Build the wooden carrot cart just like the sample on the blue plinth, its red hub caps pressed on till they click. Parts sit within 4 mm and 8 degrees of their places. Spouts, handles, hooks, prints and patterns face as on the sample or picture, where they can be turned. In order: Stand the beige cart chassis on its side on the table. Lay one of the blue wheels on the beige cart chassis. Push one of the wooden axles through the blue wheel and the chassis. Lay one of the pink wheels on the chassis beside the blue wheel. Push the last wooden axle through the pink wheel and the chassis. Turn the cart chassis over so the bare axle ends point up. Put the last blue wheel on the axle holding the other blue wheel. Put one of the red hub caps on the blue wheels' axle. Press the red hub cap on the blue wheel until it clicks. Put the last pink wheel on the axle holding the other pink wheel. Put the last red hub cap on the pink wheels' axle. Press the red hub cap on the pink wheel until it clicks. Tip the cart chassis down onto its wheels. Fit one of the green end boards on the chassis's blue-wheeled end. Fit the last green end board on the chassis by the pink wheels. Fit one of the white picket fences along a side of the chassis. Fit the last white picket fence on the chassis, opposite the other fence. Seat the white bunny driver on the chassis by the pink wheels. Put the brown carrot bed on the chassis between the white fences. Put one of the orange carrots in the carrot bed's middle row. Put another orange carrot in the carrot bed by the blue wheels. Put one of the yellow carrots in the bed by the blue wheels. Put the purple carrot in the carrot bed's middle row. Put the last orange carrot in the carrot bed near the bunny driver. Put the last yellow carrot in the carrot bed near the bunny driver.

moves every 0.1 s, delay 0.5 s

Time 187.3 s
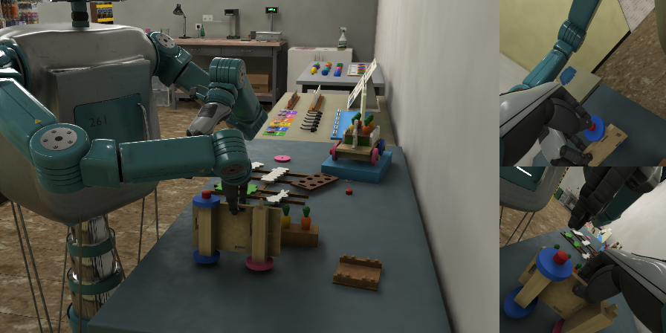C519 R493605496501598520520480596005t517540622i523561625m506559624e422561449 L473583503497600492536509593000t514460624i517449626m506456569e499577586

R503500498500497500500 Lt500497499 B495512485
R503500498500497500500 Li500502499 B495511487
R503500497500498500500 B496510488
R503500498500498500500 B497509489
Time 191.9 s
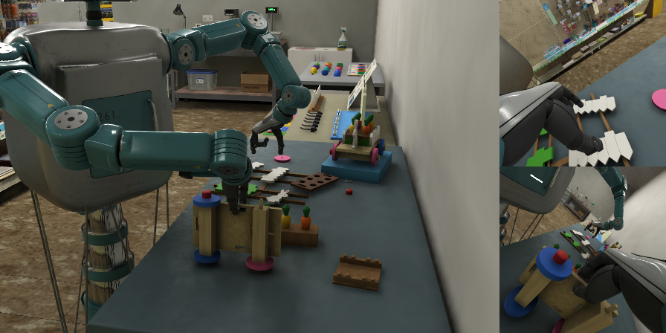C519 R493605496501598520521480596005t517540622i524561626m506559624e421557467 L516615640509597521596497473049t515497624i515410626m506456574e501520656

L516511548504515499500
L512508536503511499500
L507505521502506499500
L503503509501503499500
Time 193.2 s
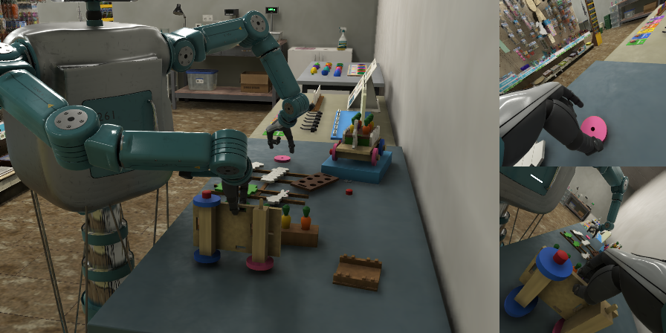C519 R493605496501598520521480596005t517540622i524561625m506559624e421557467 L528624677519595524579500439049t515497624i515410626m506456574e501520656

L500518499
L500513499
L500508499
hold
L500501500
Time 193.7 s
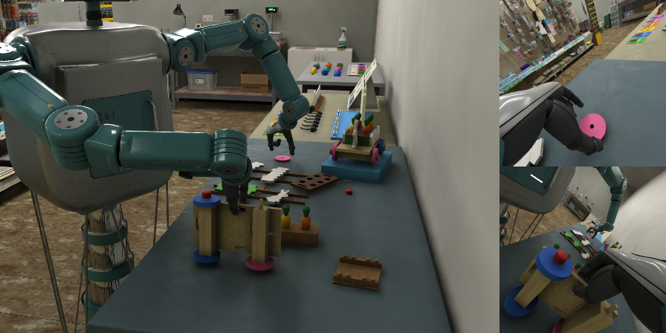C519 R493605496501598520521480596005t517540622i524561625m506559624e421557467 L528628677519595524579500439049t515497624i515410626m506456574e501525657

hold
Lt500494500i500504500
hold
Lt500494500i500504500
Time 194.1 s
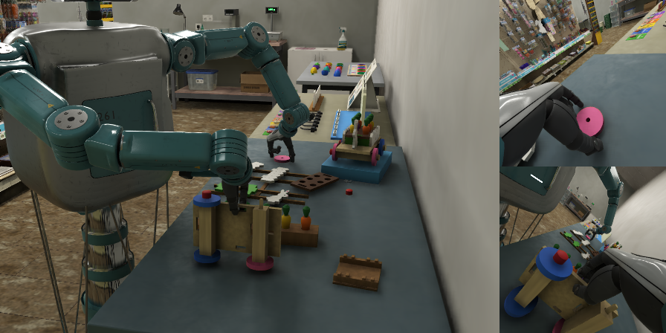C519 R493605496501598520521480596005t517540622i524561625m506559624e421557467 L529632676519595525579500439049t515497624i515409626m506456574e501529657

Lt500494500i500505500
hold
Lt499495500i499505500
Lt499495500i500505500
hold
Lt499496500i500505500
Li500504500m500500499
Lt500491500i501509500m500500497
Lt500487499i501513499
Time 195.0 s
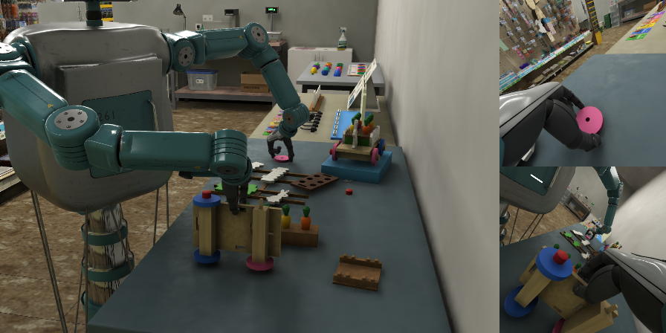C519 R493605496501598520521480596005t517540622i524561625m506559624e421557467 L529632676519595525579500439037t516489624i515417625m506456574e501529657

Lm500500497
Lt501485498i501513498m500500497
Lm500500497
Lm500500497
hold
L499500500t500486499i501514499m500500497
L499494500
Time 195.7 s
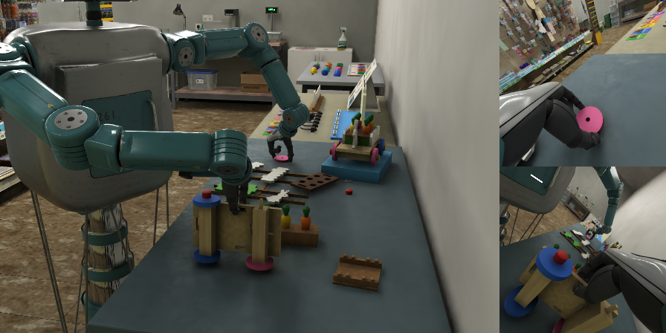C519 R493605496501598520521480596005t517540622i524561625m506559624e421557467 L529632676519595525579500439035t516488624i515419626m506456571e501529657

L500487498m500500497
L502480486500497499500
L503478472499494497500
L504482460499491496500m500499498
L505488451499489495500
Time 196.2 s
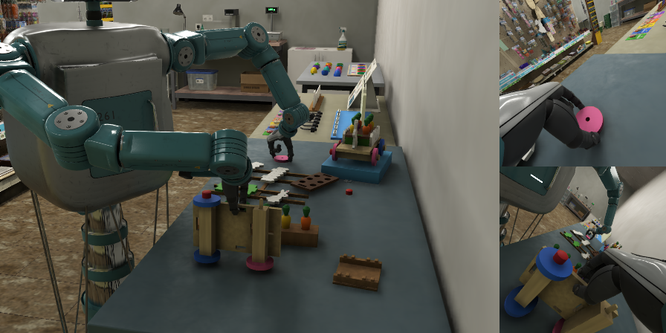C519 R493605496501598520521480596005t517540622i524561625m506559624e421557467 L528632676519595524579500439034t516487624i516419625m506456566e501528657

L505492446499487495500
L505492446499487495500
L504492446499488495500
L504492446499488495500
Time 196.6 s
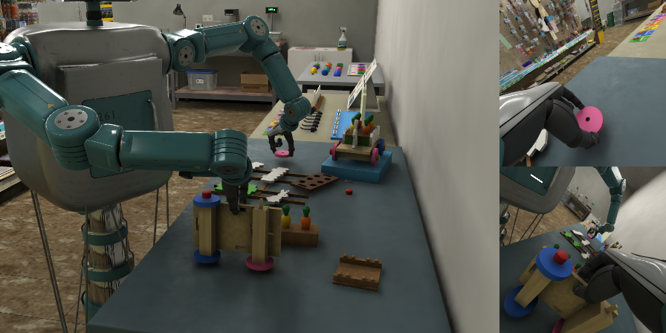C519 R493605496501598520521480596005t517540622i524561625m506559624e421557467 L529624668520595525582497443034t516487625i516419626m506456564e501523656

L502492446499487494500
L500491447499486494500
L497490447499486494500e508532480
L494490446498486494500e512520476
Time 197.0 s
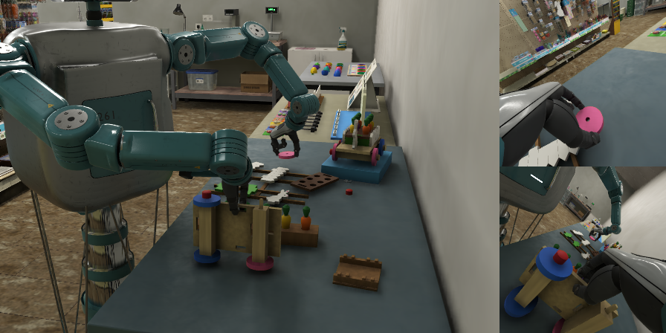C519 R493605496501598520521480596005t517540622i524561625m506559624e421557467 L531621649522594527590491457035t516487625i516419626m506455562e501531657

L493490446498486494500e514513474
L493490446499485493500e515509472
L493490447499485493500e516505470
L493490447498485494500e516502469
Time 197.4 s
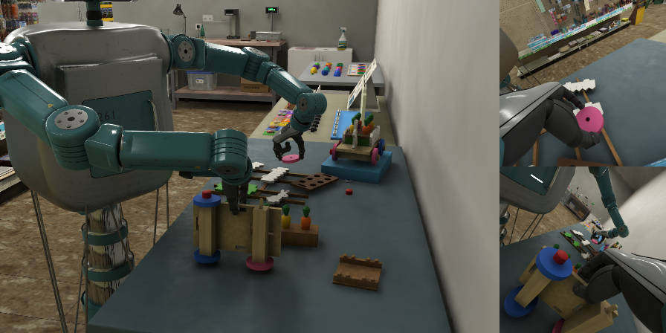C519 R493605496501598520521480596005t517540622i524561625m506559624e421557467 L533617627524592531595483475035t516487625i516419626m506455562e502550653

L493490447498485494500e515499468
L493489446498485495500e515496466
L494489446498484497500e513495466
L494489447497483499500e512494465
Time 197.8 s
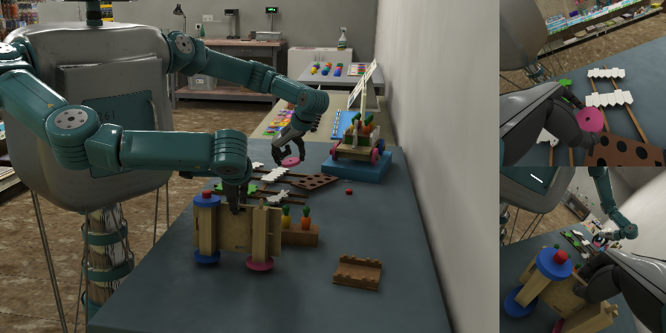C519 R493605496501598520521480596005t517540622i524561625m506559624e422557467 L530612604526590535596474495035t516487625i516419626m506455562e508556642

L495489448495482502500e508497466
L495489448494481504500e505501466
L495489448494481505500
L495489448494481505500t502486498
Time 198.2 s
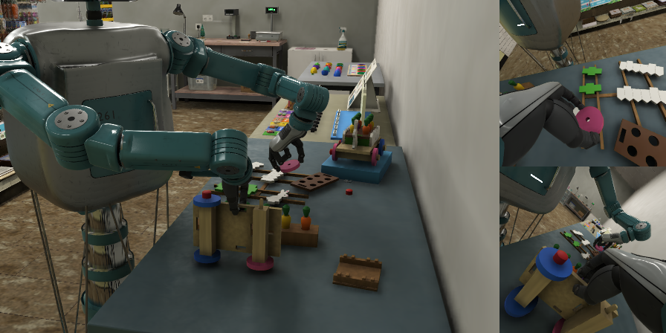C519 R493605496501598520521480596005t517540622i524561625m506559624e421557467 L528608581526588539592465516035t516487625i515419626m506455562e515556628

L495489447494481505500
L495489448494481504500
L494489448494481504500
L495489449494481505500
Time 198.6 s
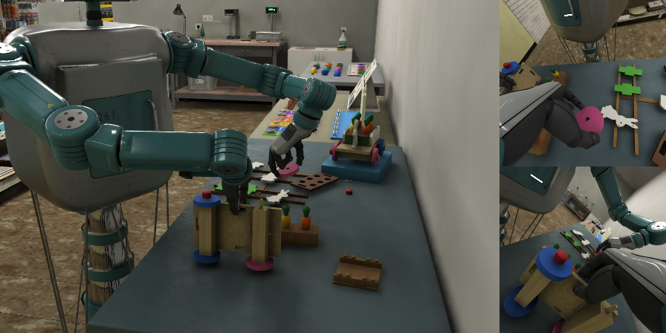C519 R493605496501598520521480596005t517540622i524561625m506559624e421557467 L525603556512591539584470545035t516487625i515419626m506455562e519556610

L495489448493481505500
L495490449493481504500
L494490449494481504500
L494489449494481505500
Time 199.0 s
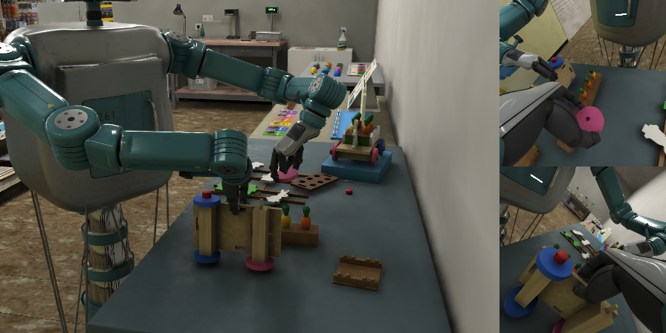C519 R493605496501598520521480596005t517540622i524561625m506559624e421557467 L522598534495594532570480569035t517487624i515419626m506455562e518556596

L495489449494481505500
L493490451494481504500
L485491463494483504500
L477493479495485503500
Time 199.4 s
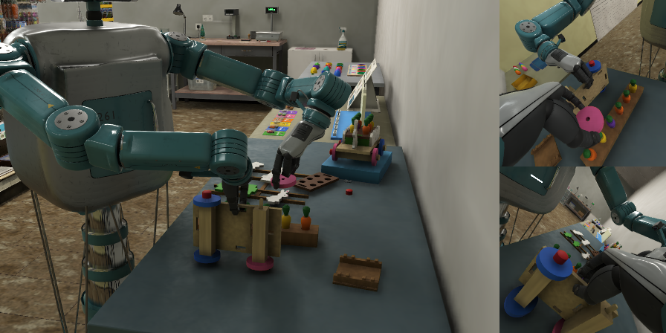C519 R493605496501598520521480596005t517540622i524561625m506559624e421557467 L520594514482596522552490585035t517487624i515419626m506455562e517556587

L476501497497491501500
L480509509t500486498
L488511510
L495507505499500501500
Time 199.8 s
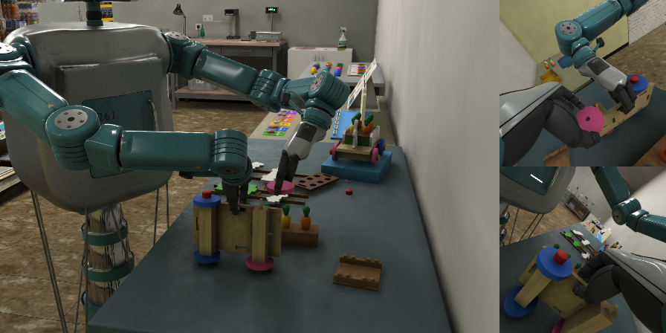C519 R493605496501598520521480596005t517540622i524561625m506559624e421557467 L517589492471595508527500596035t517487624i515419626m506455562e513555575

L499504501
hold
hold
hold
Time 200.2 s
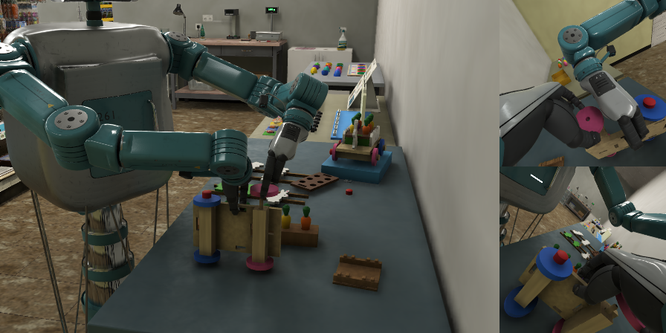C519 R493605496501598520521480596005t517540622i524561625m506559624e421557467 L508589488468595500513504599035t517487624i515419626m506455562e513560579

hold
hold
hold
L501501500
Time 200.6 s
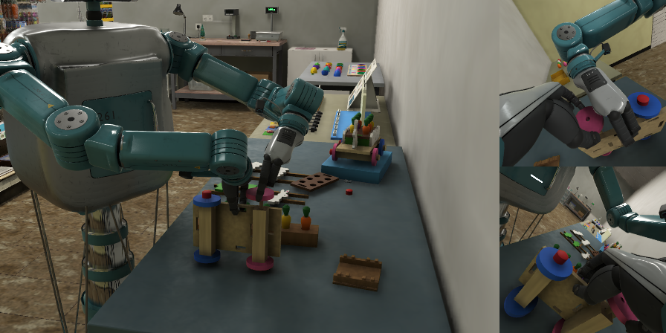C519 R493605496501598520521480596005t517540622i524561625m506559624e421557467 L507591489467595499513505599035t517487624i515419626m506455562e513562581

L502502499499500500500
L502504499t499487498
L502505499499500501500
L501506499
L501507500
L500509500
L500511499
L500509499
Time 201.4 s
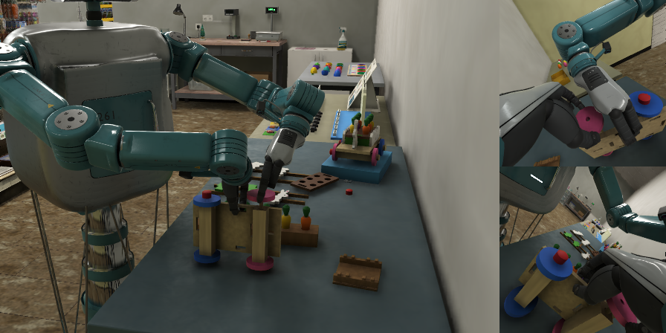C519 R493605496501598520521480596005t517540622i524561625m506559624e421557467 L507592489467595498513506599035t516487624i515419626m506455562e512563581

L500505500
L500502500
hold
hold
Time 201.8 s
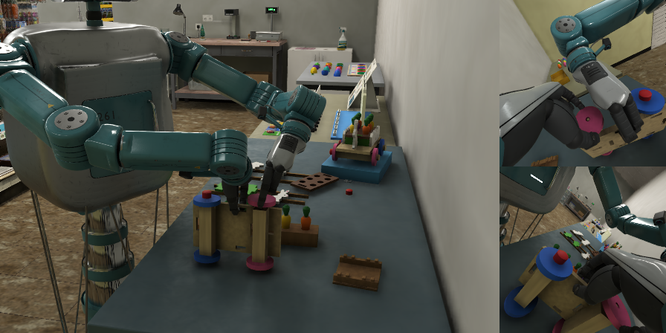C519 R493605496501598520521480596005t517540622i524561625m506559624e421557467 L507595489467594498513507599035t515487624i515419626m506455562e512564581

Lt501486499
hold
hold
hold
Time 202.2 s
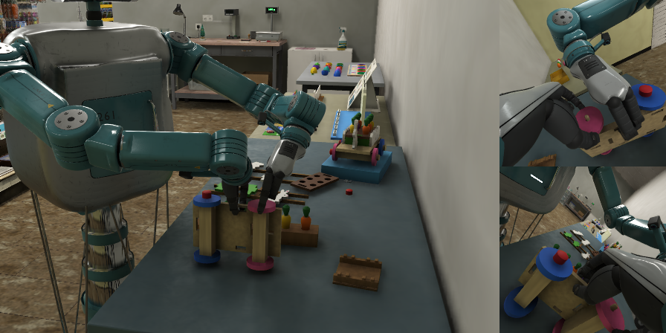C519 R493605496501598520521480596005t517540622i524561625m506559624e421557467 L507598488467594498513507599035t515487624i516419626m506455562e511565581

Lt500493500i500507500
Lt499500500i500501500
Lt500501500i500499500
Lt500501500i500498500
Lt500502500i500498500
Lt500503500i500498500
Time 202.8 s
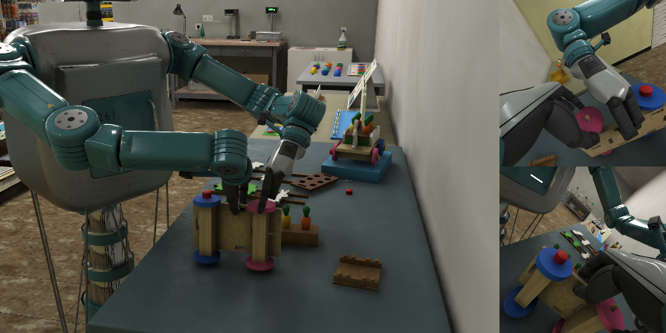C519 R493605496501598520521480596005t517540622i524561625m506559624e421557467 L507598488467594498513507599037t515488624i515418626m506455562e511565581

Lt500507500i500494500m500501504
Lm500501506
Lm500500506
Lm500500506
Lm500500506
hold
L501497500
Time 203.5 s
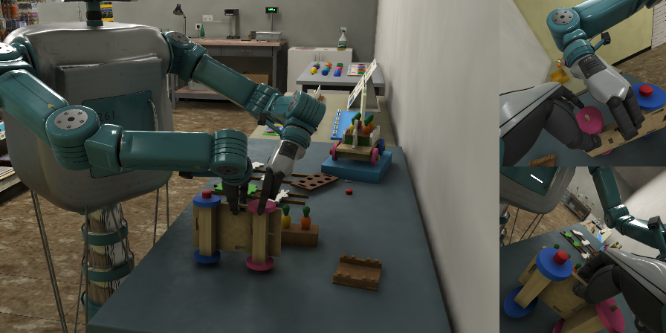C519 R493605496501598520521480596005t517540622i524561625m506559624e421557467 L507598488467594498513507599046t515495624i515411626m506456566e511565581

L503490500m500500501
L506481500
L508472500
L513471507500497500500t500495500i500504500
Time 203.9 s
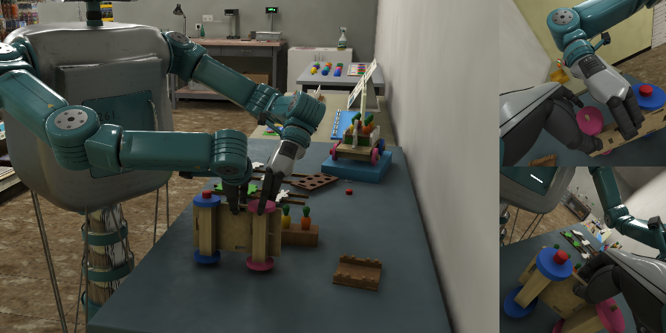C519 R493605496501598520521480596005t517540622i524561625m506559624e421557467 L507598488467594498513507599048t515496624i515410626m506456573e511565581

L518477519500490500500t500489500i500510500e512490524
L523490532500483501500t500489500i500510500
L526506541501478501500t500490500i500510500
L527516545501475501500t500491500i500511500
